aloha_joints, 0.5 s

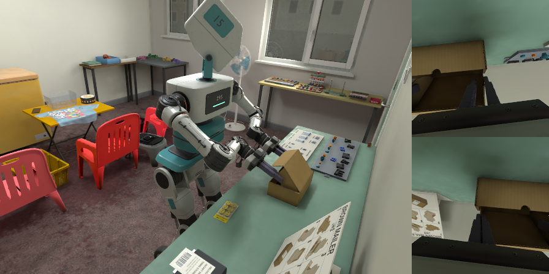R joints 69 9 -111 111 -4 -104 113, 502 4 883, 94 -2 -33, 3 100 5, 2. L joints 20 49 -60 131 -28 -72 82, 500 198 882, 94 3 -33, -4 100 -4, 22. Torso joints 340. Base. Camera 764 -951 1520, -52 73 -44, 80 60 5
[0.344, 0.859, -1.054, 2.284, -0.492, -1.255, 1.435, 0.17, 1.206, 0.159, -1.931, 1.935, -0.075, -1.810, 1.968, 0.01, 0.340, 0.000, 0.000, 0.000]

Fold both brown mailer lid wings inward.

[0.311, 0.889, -1.054, 2.342, -0.514, -1.281, 1.436, 0.17, 1.207, 0.159, -1.932, 1.933, -0.077, -1.810, 1.967, 0.00, 0.340, 0.000, 0.000, 0.000]
